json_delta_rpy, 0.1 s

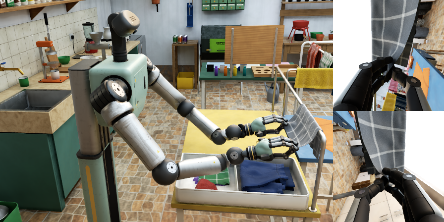R 783 -116 244, 96 0 26, -26 0 96, 0, tips 0 -9 146, 23 -4 144, 0 6 149, -23 -4 145. L 780 110 243, 97 0 26, 26 1 -97, 0, tips 0 7 146, 23 1 145, 0 -8 149, -23 2 145. Base. Camera 507 -1314 869, -18 91 -37, 98 18 -4

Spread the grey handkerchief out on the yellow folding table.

{"right": {"position": {"x": -5.5, "y": 0.2, "z": 6.1}}, "left": {"position": {"x": -5.3, "y": -0.5, "z": 6.4}}}
